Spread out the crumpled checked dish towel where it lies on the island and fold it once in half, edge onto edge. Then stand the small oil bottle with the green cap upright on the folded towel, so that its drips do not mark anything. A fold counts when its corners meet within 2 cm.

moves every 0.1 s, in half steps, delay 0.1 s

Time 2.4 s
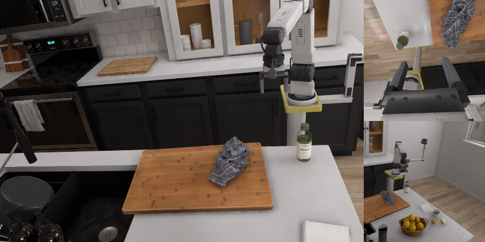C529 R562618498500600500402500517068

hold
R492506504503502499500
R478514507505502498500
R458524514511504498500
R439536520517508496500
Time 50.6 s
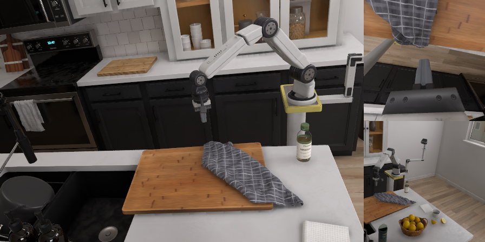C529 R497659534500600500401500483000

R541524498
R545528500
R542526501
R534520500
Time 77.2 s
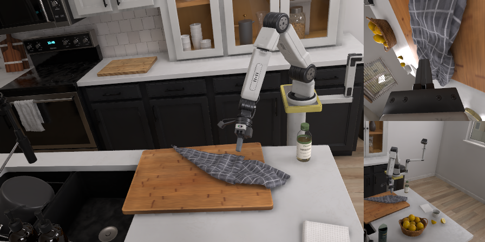C529 R526679499467564431527577558010

R520516531490500505500
R523522536490500505500
R517528530492500504500
R507532515
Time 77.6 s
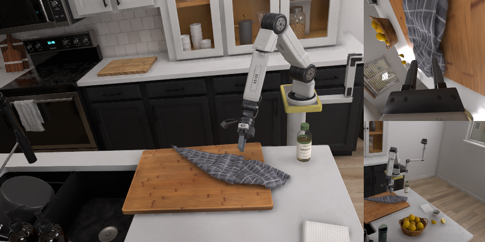C529 R531682506466558426525581553027

R501530498
R494522487
R491512479
R490504475
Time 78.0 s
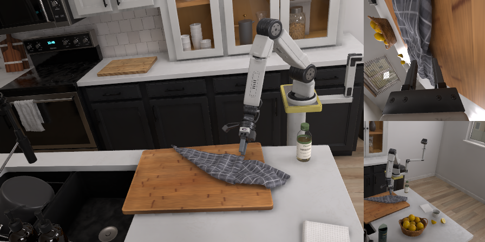C529 R530687506465557426525582552027

R490500475
R491500479
R493500489
hold
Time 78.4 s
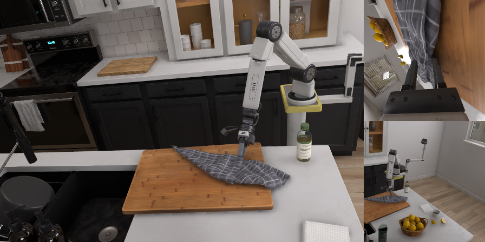C529 R528688500465558426525582552027

R500500500
hold
R500500500499500502497
R501500498499498502500
R501500498500496500497
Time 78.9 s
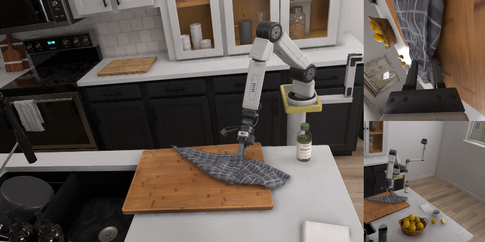C529 R528688500465557426524582552024

hold
R498500499500502500497
R498500499500502500500
R500500500500498500497
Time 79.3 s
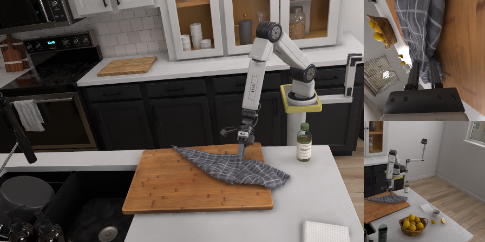C529 R528688500466557426524582552019

R500500500500500500500
R500500500500502500497
hold
R500500500500498500497
